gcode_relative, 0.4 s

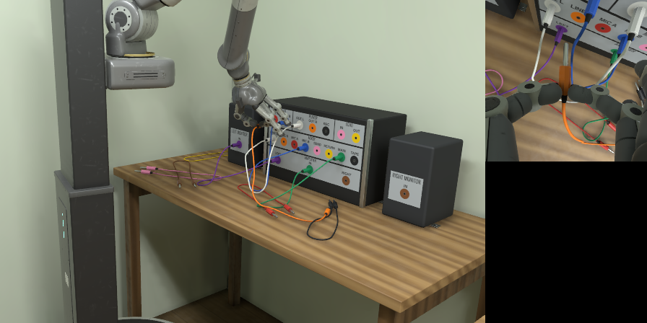R 512 31 228, 46 14 -87, 49 -87 12, 7, tips 0 -18 159, 30 94 176, 0 12 161, -30 94 176. Camera -419 -1528 599, 47 84 -27, 88 -48 3

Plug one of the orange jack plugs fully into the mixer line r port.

G91 G1 X43.7 Y16.7 Z-43.9 A1.6 B-3.0 C-13.4 S0.0
